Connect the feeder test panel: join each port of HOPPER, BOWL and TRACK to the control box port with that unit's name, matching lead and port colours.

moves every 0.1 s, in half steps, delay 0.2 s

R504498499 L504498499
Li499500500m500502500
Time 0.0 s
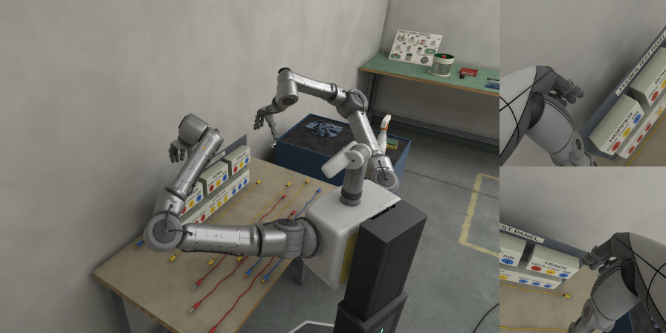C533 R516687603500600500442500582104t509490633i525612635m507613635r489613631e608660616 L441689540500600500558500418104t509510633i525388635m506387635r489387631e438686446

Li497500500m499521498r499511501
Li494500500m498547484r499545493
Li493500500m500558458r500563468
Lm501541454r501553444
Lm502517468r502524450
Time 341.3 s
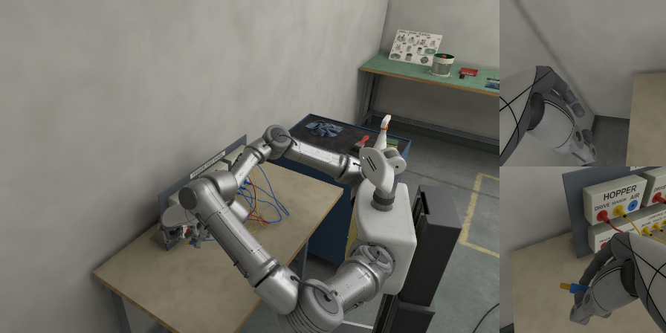C533 R452737493446580474479517596001t518539622i519562623m507548567r489547560e524669553 L452679435499598518600500505010t517468622i518430624m507453580r489457571e530663367

R532502581492540500500t500512495
R531510587492540500500t500512495
R531510589492540500500t500512495e507500546
R531508587492538498500t500512496
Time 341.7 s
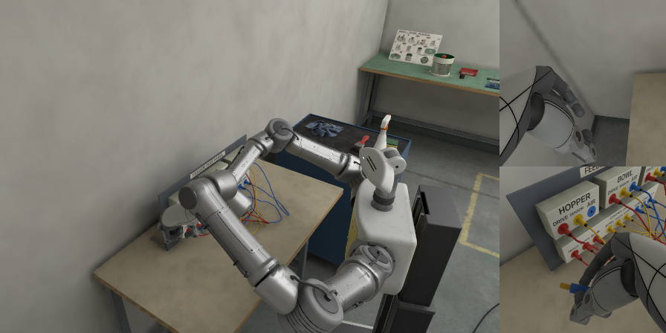C533 R458736509440579485507524597001t518539622i519562623m507548567r489547560e526667562 L452679436499598518600500505010t517468622i518430624m507453580r489457571e530663367

R531508587492538498500t500511496
R531510589492540500500t500511496
R529510589492540500500t500512496
R528508585492536500500t500512496
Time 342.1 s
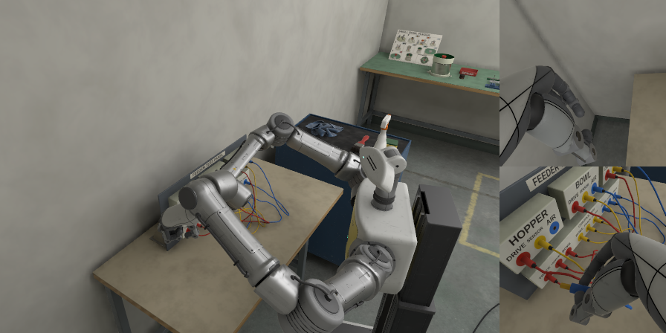C533 R463738526438578495530529591001t518539622i519562623m507548567r489547560e528666570 L452679436499598518600500505010t517468622i518430624m507453580r489457571e530663366

R522508581494534500500t500512496
R506510568496526498500t500510496i502490495
R486510554496516498500t499506498i501494497
R471512541498508500500t499505499i501495498
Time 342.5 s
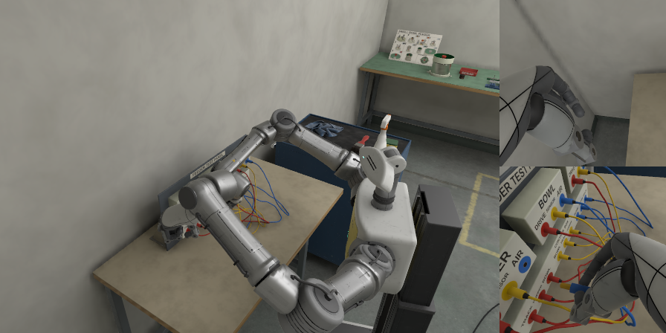C533 R468740544438578507552534579001t518539622i519562623m507548567r489547560e532668582 L452679436499598518600500505010t517468622i518430624m507453580r489457571e530663366

R463512533t499505499
R461510529t499506498i501494497
R465510527t499506497
R473508521t499507497i501493497
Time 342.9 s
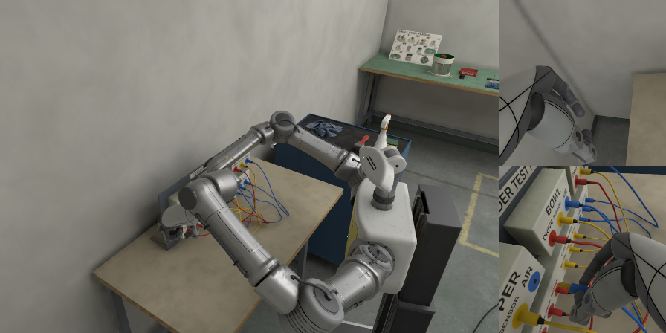C533 R461743552439579509556534575001t518538622i519563624m507548567r489547560e532672585 L452679436499598518600500505010t517468622i518430624m507453580r489457571e530663366

R484504516t499506498i501494498
R494500508t499505499i501495498
Rt499505499
Rt499505498
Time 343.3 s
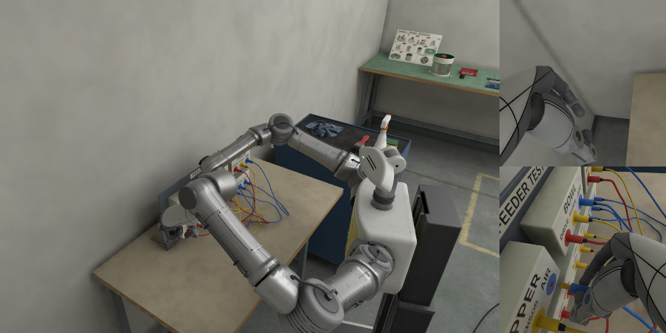C533 R455745556439579509556534576001t518538622i519563624m507548567r489547560e530674585 L452679436499598518600500505010t517468622i518430624m507453580r489457571e530663366

Rt499506498
Rt499506498
R502498504498498498500t499505498
R500498506498496496500t499505498
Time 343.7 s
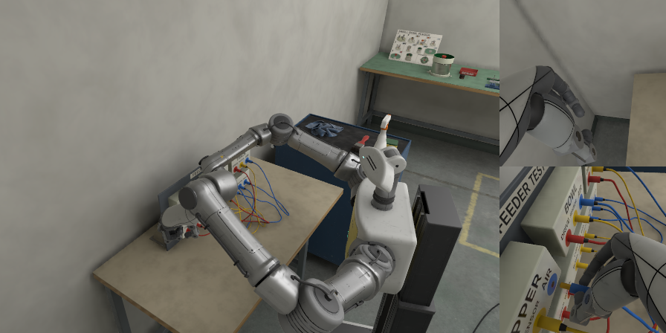C533 R455745556439579509556534576002t518538622i519563624m507548567r489547560e530674585 L452679436499598518600500505010t517468622i518430624m507453580r489457571e530663366

R496496508496496494500t499505498
R492496508494496494500t499505498
R492498508496496496500t499506498
R494498508t499506498
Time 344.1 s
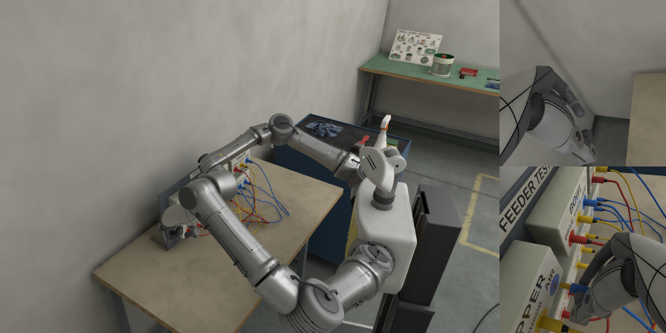C533 R454744557442581506555534576002t518538622i519563624m507548567r489547560e531675586 L452679436499598518600500505010t517468622i518430624m507453580r489457571e530663366

R496498506t499505499
R498498504t499505499
Rt499505498
R502498502t499506498
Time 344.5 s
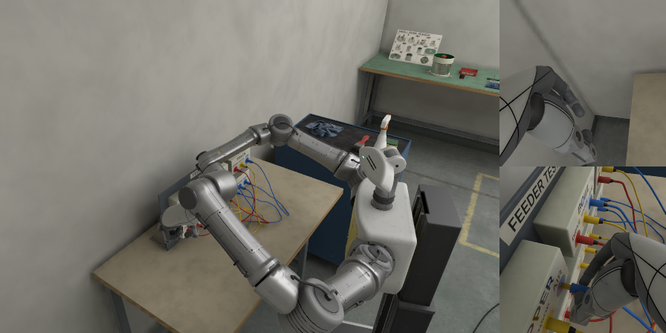C533 R452744558443582505555534577002t518538622i519563624m507548567r489547560e530676586 L452679436499598518600500505010t517468622i518430624m507453580r489457571e530663366

Rt499506498
Rt499506498
R502498502t499507498i501493497m500500501r500499501
R498498506t499513496i502488494m500500502
R494498508t500517493i503484491
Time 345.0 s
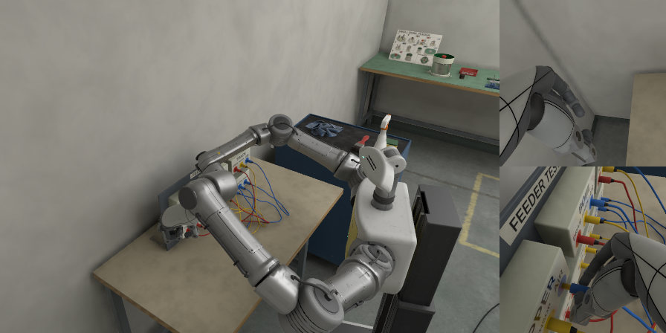C533 R452744558443582505554534577002t518538622i519563624m507548567r489547560e530676586 L452679436499598518600500505010t517468622i518430624m507453580r489457571e530663366

R488500512t501519492i504482490m499500500
R481502517t501522490i505479487m500500499r500500499
R479502517t501525489i505476485
R481502517500500500500t502528487i506474483
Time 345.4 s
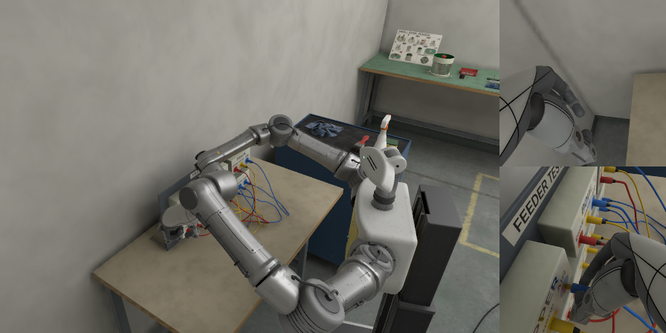C533 R451744558443582505554534577000t518539621i519562623m507548569r489546561e530676586 L453679435499598518600500505010t517468622i518430624m507453580r489457571e530663366

R484502516t504531485i507471480r500501500
R486500516t504534482i507469477
R488500514t504533482
R494500510t504533481
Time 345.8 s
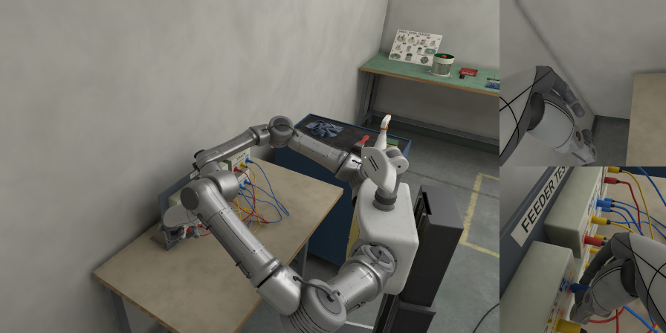C533 R449744559443582504554534577000t518540621i519562622m507548568r489546560e529677585 L453678435499598518600500505010t517468622i518430624m507453580r489457571e530663367

Rt504533481
Rt504533481
Rt504533481
Rt504533481
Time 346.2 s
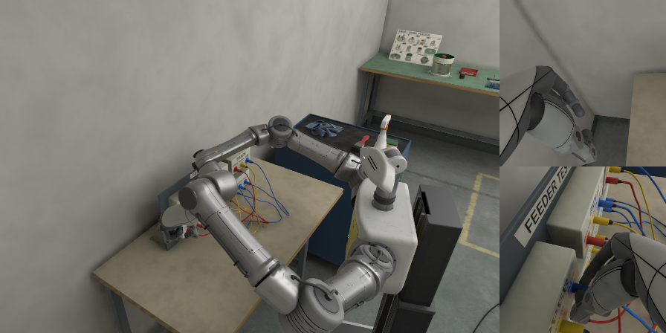C533 R449744560443582504554534577000t518540621i519562622m507548568r489547560e529677585 L452679436499598518600500505010t517468622i518430624m507453580r489457571e530663367

Rt503526487i505475484
R500498508t501509497i502490496
R502498504t500499500i500500501
R504494502i500501500
R508486500t500500499
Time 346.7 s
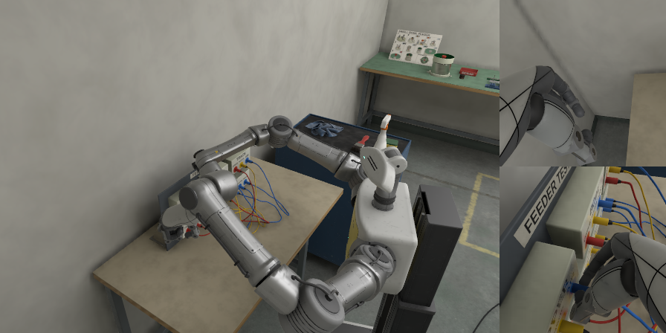C533 R449744560443582504554534577000t518539622i519562623m507548568r489547560e530677586 L452679435499598518600500505010t517468622i518430624m507453580r489457571e530663367

R514474494500496498500t500500499i500501499
R518462491502490498500t499498500i499503500
R518454491502480496500t499496500i499504500m500499502r500499502
R518448493502472492500t499496501i499504501m500499506r500498506
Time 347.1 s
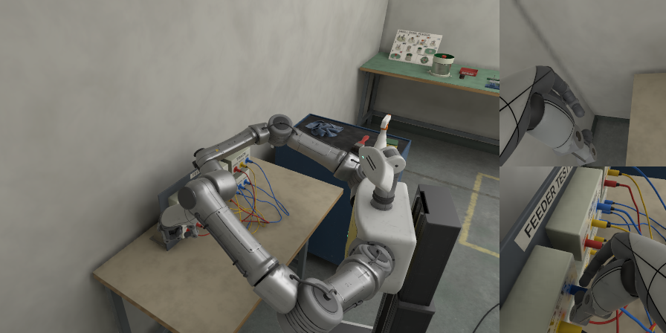C533 R450742559443582504554533577001t518538621i519563623m507548568r489547560e531675586 L452679436499598518600500505010t517468622i518430624m507453580r489457571e530663366

R516446496502468490500t499497501m500498508r500497507
R514446500504464490500t500498501i500502501m500499508r500498507
R518444509504462490500m499500506r500499505
R525448519504464492500t500499500i500501500
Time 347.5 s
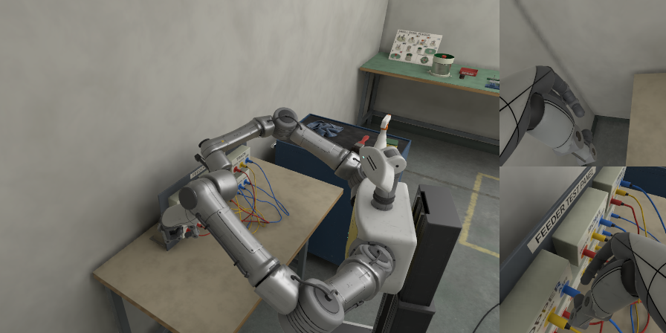C533 R453732557447585495540530587007t517534622i518568623m507547574r489545566e535669589 L452679436499598518600500505010t517468622i518430624m507453580r489457571e530663366

R533450533506464492500e543470537
R537452543508464492500r500500501
R539454549508464492500
R539456549506464494500m500500501
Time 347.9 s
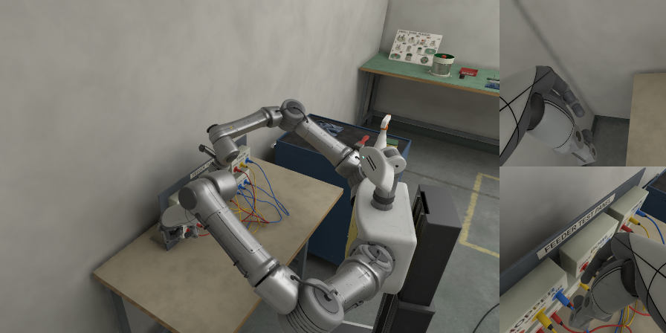C533 R458721560456588485516524596009t517533622i518569624m506547579r489544571e543662596 L452679436499598518600500505010t517468622i518430624m507453580r489457571e530663366

R539454551506462494500
R539454549508462492500
R541454549508464492500
R539454549508464494500
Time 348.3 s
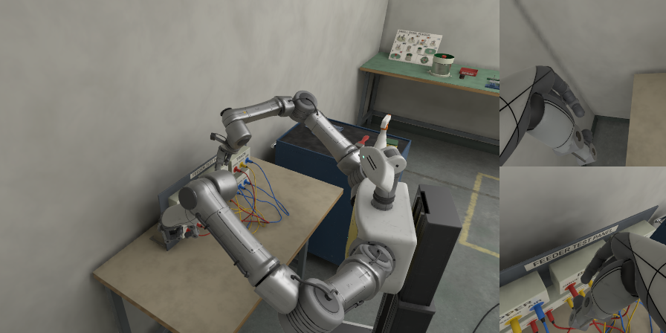C533 R466711570465591479490518598009t517532622i518570624m506546580r489544571e556658607 L452679436499598518600500505010t517468622i518430624m507453580r489457571e530663366

R539454549508464494500
R541454549510464496500
R541454547510464498500
R541454547510462498500
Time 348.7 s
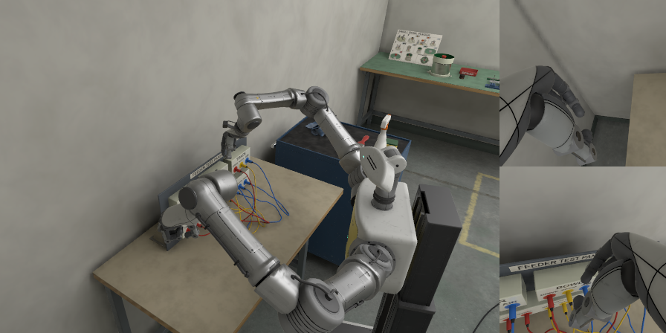C533 R475702581475594477465513593009t517532622i518570624m506546580r489544571e569657616 L452679436499598518600500505010t517468622i518430624m507453580r489457571e530663366

R541454547510462498500
R539456547510464498500
R539456547510464498500
R539456545510464498500
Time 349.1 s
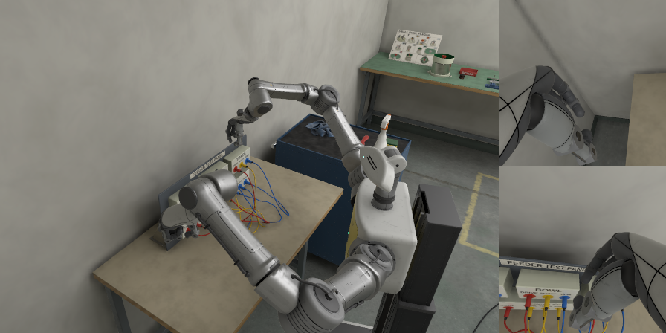C533 R483692591483596479441507580009t517532622i518570624m506546580r489544571e582659623 L452679436499598518600500505010t517468622i518430624m507453580r489457571e530663366

R539456543510464500500
R537460539510466500500
R529470531508476500500e528502507
R517480521504484500500
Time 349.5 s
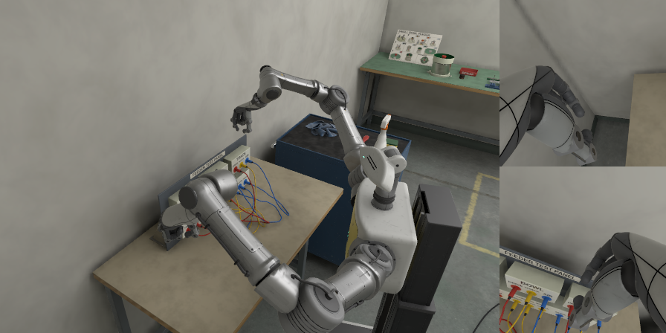C533 R491683601489598483422502562009t517532622i518570624m506546580r489544571e593661628 L452679436499598518600500505010t517468622i518430624m507453580r489457571e530663366

R510488508502492500500
hold
hold
hold
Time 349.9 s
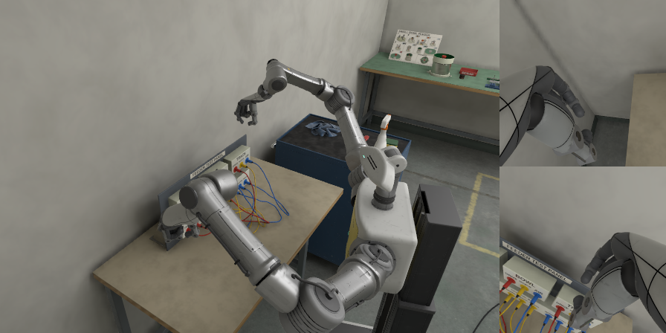C533 R495679606491598485414500551009t517532622i518570624m506546580r489544571e598662629 L452679436499598518600500505010t517468622i518430624m507453580r489457571e530663366

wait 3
R500498498
hold
R502500498
hold
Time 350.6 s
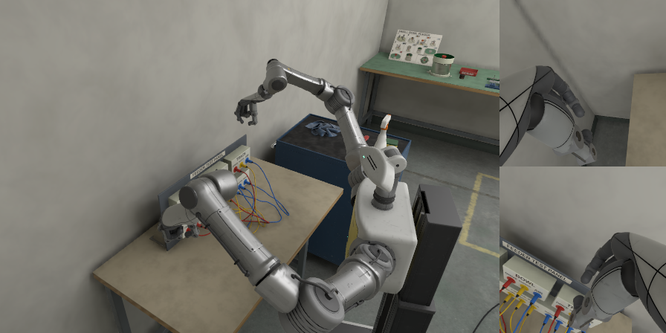C533 R495678606491598485414500551009t517532622i518570624m506546580r489544571e598662629 L452679436499598518600500505010t517468622i518430624m507453580r489457571e530663366

hold
E491500
E468500
E437500
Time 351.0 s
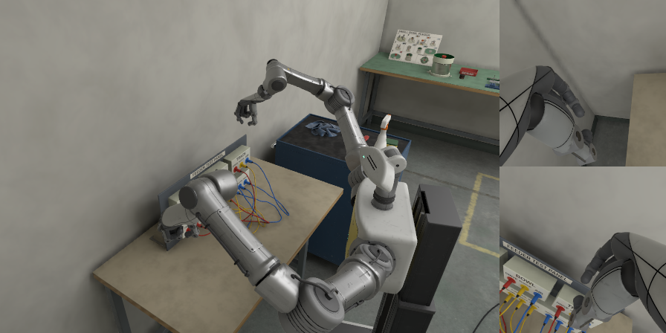C533 R495679605491598485414500551009t517532622i518570624m506546580r489544571e598662629 L452679436499598518600500505010t517468622i518430624m507453580r489457571e530663366

E413500
E407500
E423500
hold
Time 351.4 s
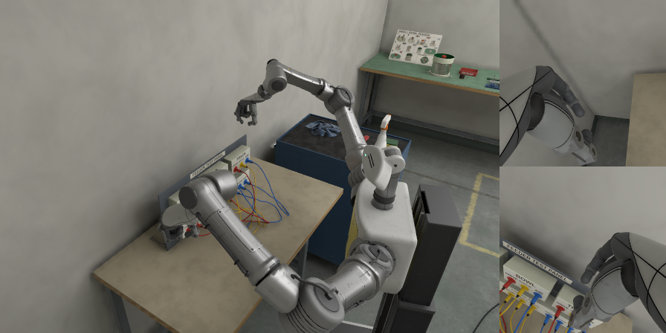C533 R495679605491598485414500551009t517532622i518570624m506546580r489544571e598662629 L452679436499598518600500505010t517468622i518430624m507453580r489457571e530663366

hold
hold
hold
hold
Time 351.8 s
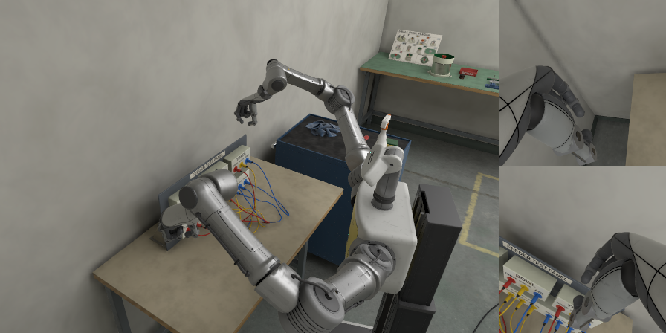C533 R495679605491598485414500551009t517532622i518570624m506546580r489544571e598662629 L452679436499598518600500505010t517468622i518430624m507453580r489457571e530663366

hold
hold
hold
hold
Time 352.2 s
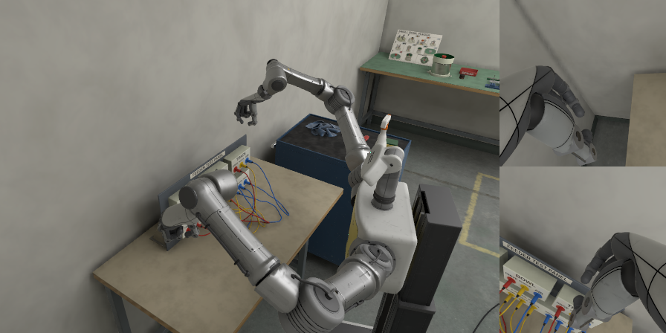C533 R495679605491598485414500551009t517532622i518570624m506546580r489544571e598662629 L452679436499598518600500505010t517468622i518430624m507453580r489457571e530663366

hold
hold
hold
hold
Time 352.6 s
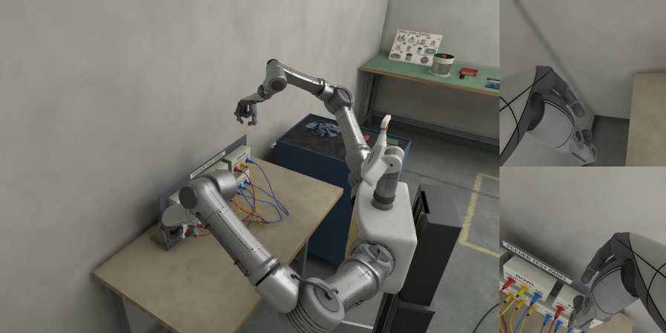C533 R495679605491598485414500551009t517532622i518570624m506546580r489544571e598662629 L452679436499598518600500505010t517468622i518430624m507453580r489457571e530663366

done
